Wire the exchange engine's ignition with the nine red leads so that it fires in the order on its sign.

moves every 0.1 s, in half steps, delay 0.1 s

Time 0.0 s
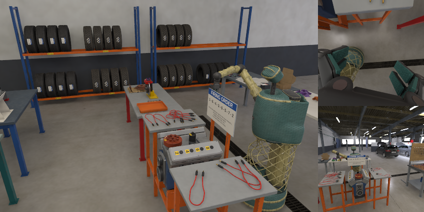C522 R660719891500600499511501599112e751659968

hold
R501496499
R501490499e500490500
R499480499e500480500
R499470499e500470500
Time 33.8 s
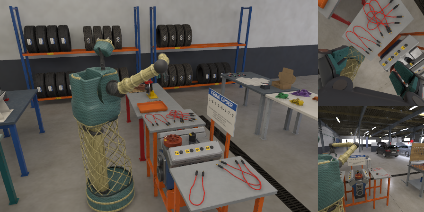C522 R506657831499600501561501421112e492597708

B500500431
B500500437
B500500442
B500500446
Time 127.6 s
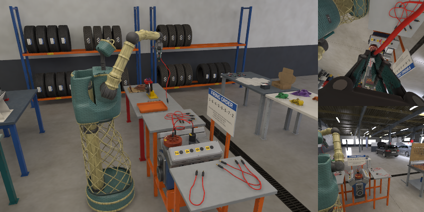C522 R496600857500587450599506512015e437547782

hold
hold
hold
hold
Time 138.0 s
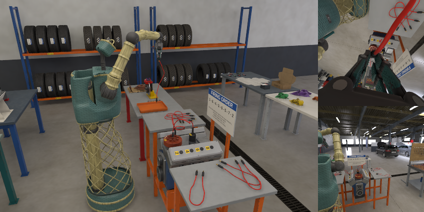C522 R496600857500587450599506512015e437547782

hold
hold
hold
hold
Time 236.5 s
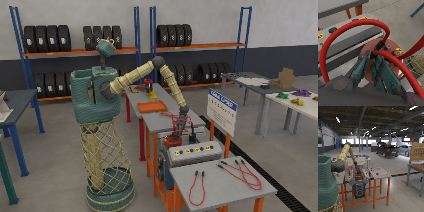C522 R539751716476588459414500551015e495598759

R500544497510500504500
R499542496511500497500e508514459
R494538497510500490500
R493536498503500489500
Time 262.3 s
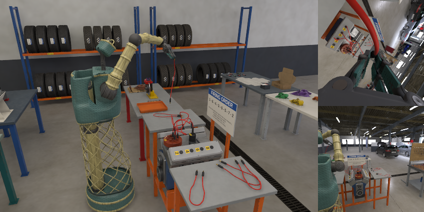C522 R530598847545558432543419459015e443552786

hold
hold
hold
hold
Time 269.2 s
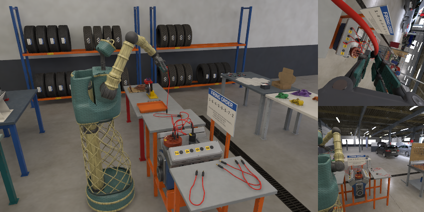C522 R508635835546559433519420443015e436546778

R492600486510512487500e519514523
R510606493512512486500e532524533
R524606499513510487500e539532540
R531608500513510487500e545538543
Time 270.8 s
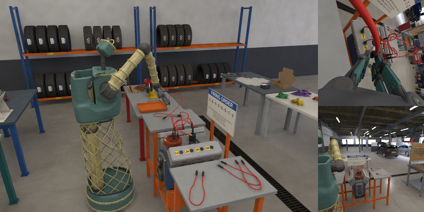C522 R516715815548561437469444423015e462573805

R459556412513512487500e511510500
R458556410511512489500e515516504
R460556413510512487500e523524506
R466556422509510489500e527534507
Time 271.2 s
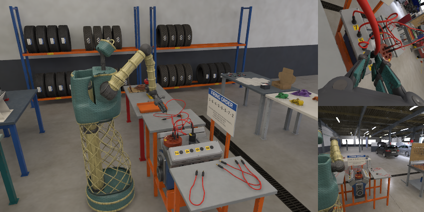C522 R507727796549561438457455422015e464576805

R473558435509510492500e548542484
R482560447507508493500e568554461
R492562457506506494500e564560471
R500562469504502496500e547560496
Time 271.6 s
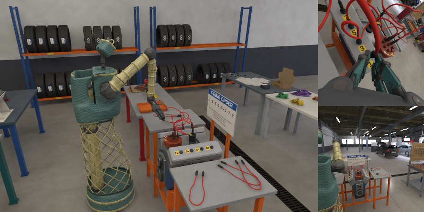C522 R502740782548561438449462423015e474585802

R502560479503502497500e537558509
R502552484e530554508
R502540487501500499500e523542503
R503528489501500499500
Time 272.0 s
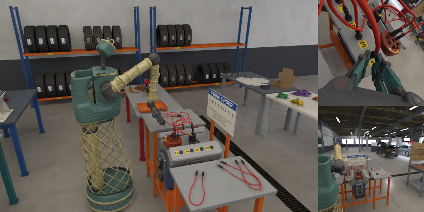C522 R503753778549562438447464423015e483597802

R502516493
R499508499
hold
hold
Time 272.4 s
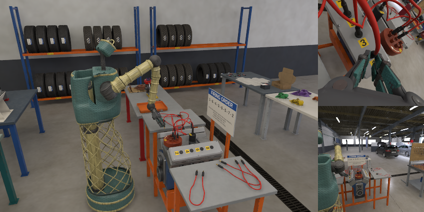C522 R503756776549562438447465423015e486602802

hold
hold
R502508493
R503518489
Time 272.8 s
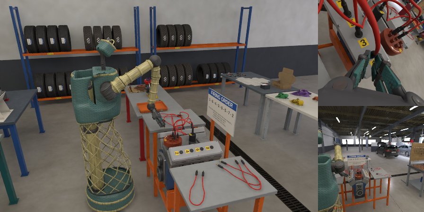C522 R503756776549562438447465423015e486602802

R504522485
R504520485499500499500
R504512490
R503506497
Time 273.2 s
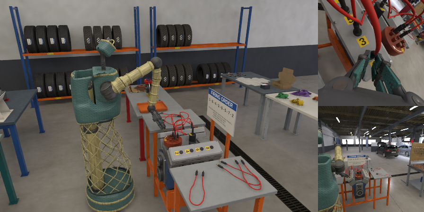C522 R504761773549561438447464423015e488607802

R503502497
R504502496
R503504497
R500504497
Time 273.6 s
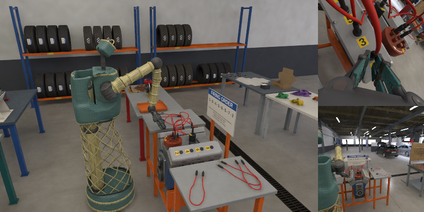C522 R505762772549561438447464423015e489608802

R500506497
R499506499
R499506499
hold
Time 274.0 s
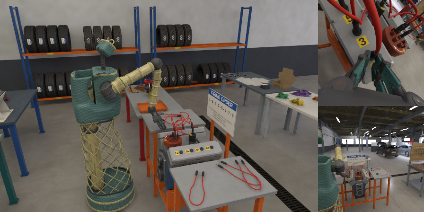C522 R505763772550560438447464423015e489609803

hold
R500516492
R504528485
R505532482
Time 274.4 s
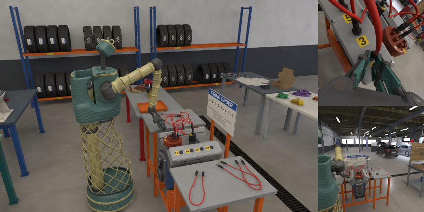C522 R505764771550560438447465423015e490610803

R504530485
R506534483501502507500
R509538480500504511500
R507536479505504511500
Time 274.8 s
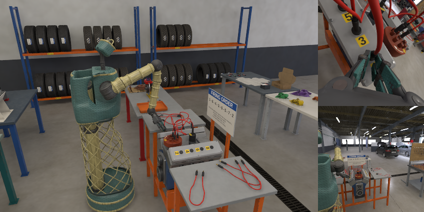C522 R505765770551556435446462425015e490614806

R506504497503498500500
hold
R504502499
hold
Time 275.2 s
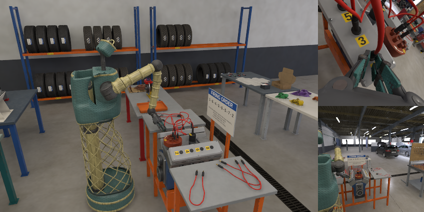C522 R506765770552557436446463424015e490614806

R504502499
R504502499504500501500
R503500500507500504500
R503500500508500506500
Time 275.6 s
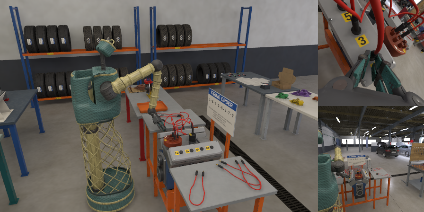C522 R506765770551558436446464424015e490613805

hold
hold
R504508499503508497500
R507514496506516492500
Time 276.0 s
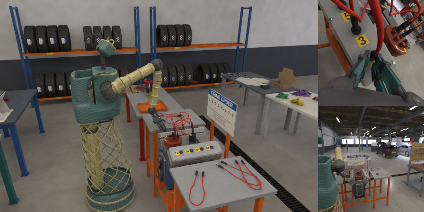C522 R506765770549560437446465424015e490611803

R509522492506520489500
R509528486506514494500
R507530479501478516500e514512480
R505528473498452533500
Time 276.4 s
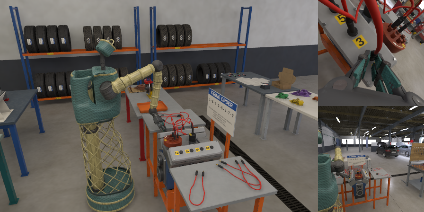C522 R506766770548557433437469429015e492614804

R509530478503490514500
R514532486510536490500
R512530483507512504500
R507528476501468527500
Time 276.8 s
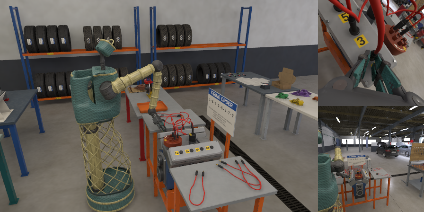C522 R506766770550556434440467427015e491615804

R509530480505492514500
R514532486510536490500
R512530483506512503500
R506526475501468527500e513496468
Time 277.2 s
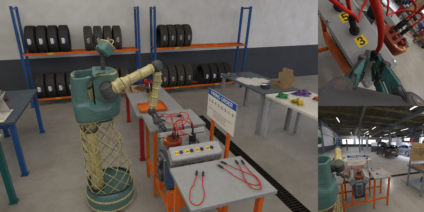C522 R506766770550556434440467427015e491615805

R504504499501508496500e501504501
hold
hold
R501502496
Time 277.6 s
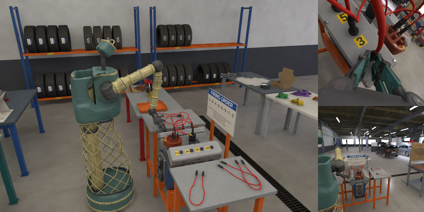C522 R506766770549556433439467428015e491615806

R501502496
R503500497503496503500
R501496499503490511500
R500494500504486516500
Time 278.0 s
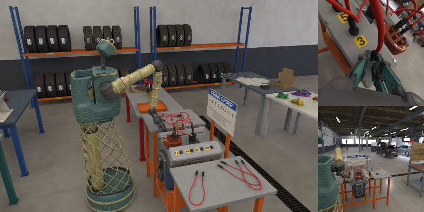C522 R506766770550558435441467426015e491614805

R500494500
R501496501501496504500
R500496500
hold
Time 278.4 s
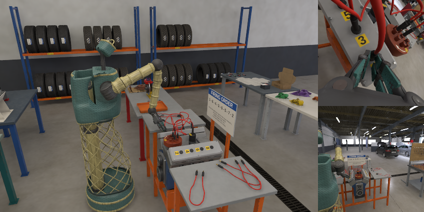C522 R506765770549561438447465423015e491611802

R501498501501500499500
R503506497501510496500
R506514494503518489500
R509522492504520487500
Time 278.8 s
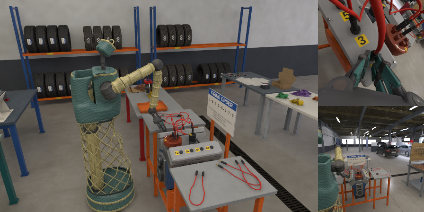C522 R506766770548559435441467426015e491613803

R509528486503508497500
R505528476501470521500e512508478
R503530472500456531500
R509534480504502507500
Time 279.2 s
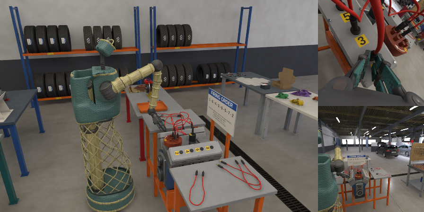C522 R506766769554559440450465421015e491614804

R513536485510536490500
R509532480505500511500
R504504496500494503500 B500500500
hold
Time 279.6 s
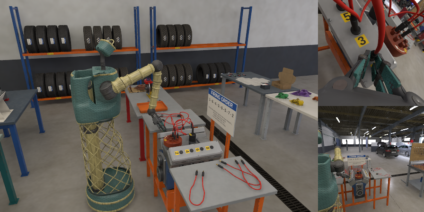C522 R506766769553557437446465423015e490615806

hold
hold
R506504497
R504504499501500501500
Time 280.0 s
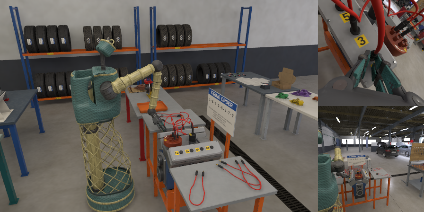C522 R506766770552557436444466425015e491615806

R504500499503498506500
R504496499505496511500
R504496499504496510500
hold
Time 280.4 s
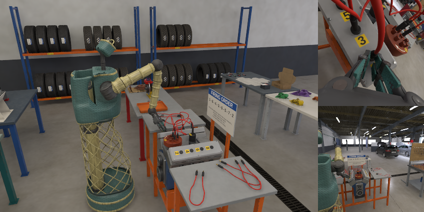C522 R506766769550561438446465423015e491612803

hold
R503500500500498503513
hold
hold
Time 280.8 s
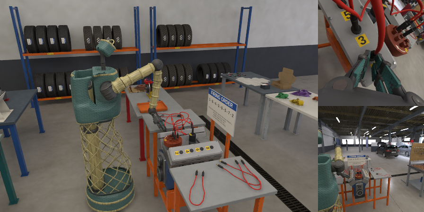C522 R506766769549561438447465423029e491611802

R500500500500500500500
hold
hold
hold
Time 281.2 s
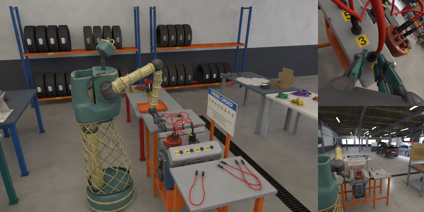C522 R507766769549561438447465423028e491611802

R494494506
R487484515
R474470531
R465456545e477462508
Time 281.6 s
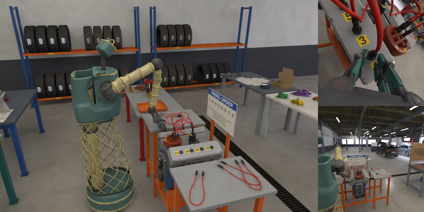C522 R505763772549561438447465423028e490610803

R455444557e488456476
R448438564e482450479
R447432566e463444505
R445430570e453440520
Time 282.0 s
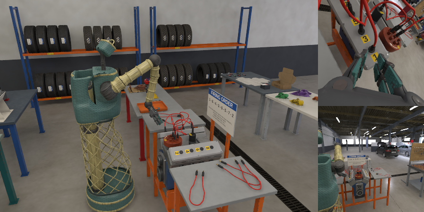C522 R495751784549562439448465422028e485600802

R447432571501502501500e453442512
R455438569506502503500e458442497
R474444562515504507500e471440464
R489454555524506510500e474436447
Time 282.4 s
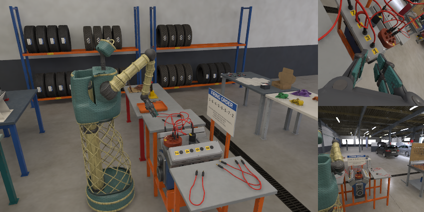C522 R484737799548564440448466422028e475587804

R506462552534510515500e489442416
R519472554541512519500e510458381
R529482547545512520500e529482360
R533494543546512522500e539504359
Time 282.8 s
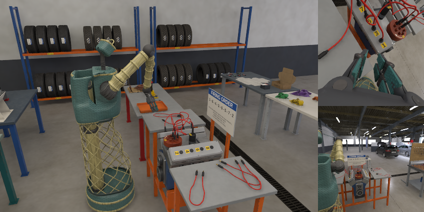C522 R486729811536582456445481419028e473575787

R532506544545514523500e547526365
R532516550545514526500e553548371
R529526550545514526500e556564379
R530532546543516528500e555576388
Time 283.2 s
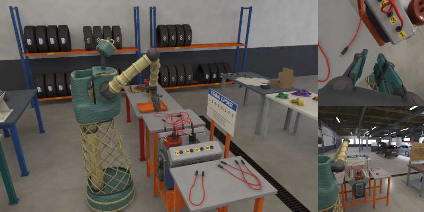C522 R492731821517597483439497421028e482580759

R530532543542516529500e554588392
R530532546542516529500e553602393
R529534547541516530500e548616397
R529534547541516533500e544632402
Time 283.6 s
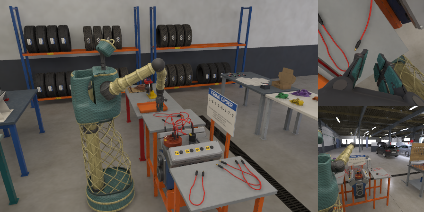C522 R499738832493599515428506430028e496604732

R530534546541514533500e538644407
R530534543539514535500e531652417
R526538539535514533500e522648434
R523540536532514530500e514642445
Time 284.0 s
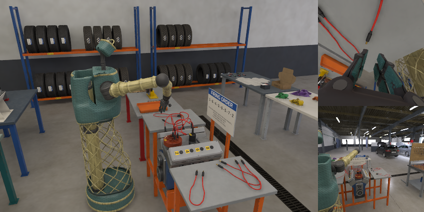C522 R505745841473587542421504439028e503634716

R518546527526512524500e506628455
R511552517522508520500e502616467
R506550509517506514500
R501548504511504511500
